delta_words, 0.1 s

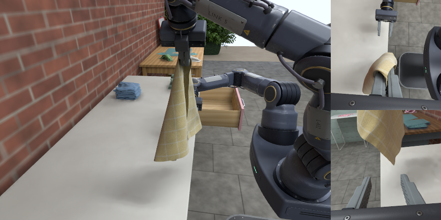R 89 474 837, -19 31 -93, -98 0 20, 50. L 53 158 617, 10 85 52, 98 0 -20, 2. Base. Camera 1457, -1 46 89, 100 3 0

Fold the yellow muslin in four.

R near 1 tipaway 0 L left 1 away 1 ccw 2 open 1 B500500500
